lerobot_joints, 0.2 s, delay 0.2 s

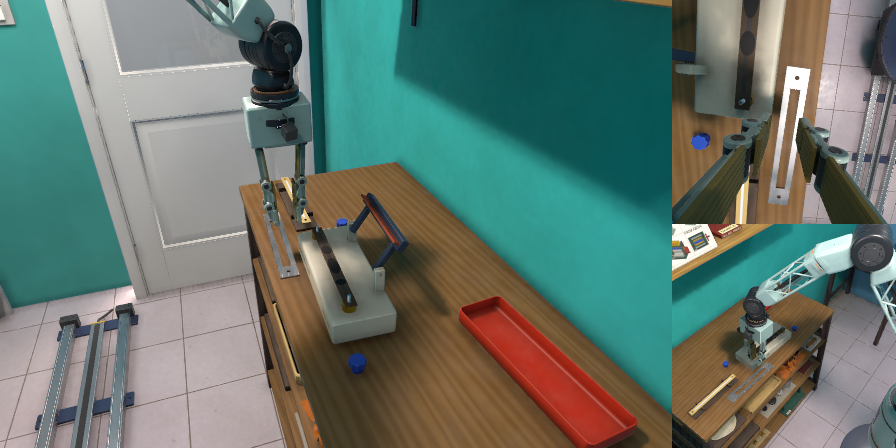R joints -23 30 105 0 45 -64, 700 290 116, 1 0 -100, -100 5 -1, 35. Torso joints 25. Camera 540 -580 613, 25 82 -52, 95 -31 -2
{"j1.pos": -23.4, "j2.pos": 29.8, "j3.pos": 105.1, "j4.pos": 0.0, "j5.pos": 44.5, "j6.pos": -63.8, "grip.pos": 20, "t1.pos": 25.2}

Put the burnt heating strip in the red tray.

{"j1.pos": -15.5, "j2.pos": 29.9, "j3.pos": 105.2, "j4.pos": 0.0, "j5.pos": 44.9, "j6.pos": -71.6, "grip.pos": 20, "t1.pos": 25.0}
